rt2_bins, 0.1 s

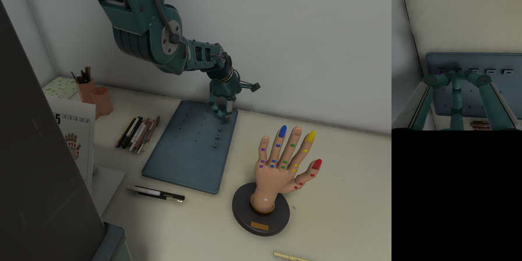R 496 -138 42, 5 -4 -100, -87 49 -6, 1, tips 0 -8 153, 9 5 153, -7 4 153. Base. Camera -163 -214 553, 72 19 -67, 28 -96 3

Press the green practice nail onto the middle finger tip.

0 128 128 128 128 128 128 255 128 128 127 127 128 126 129 127 127 128 128 128
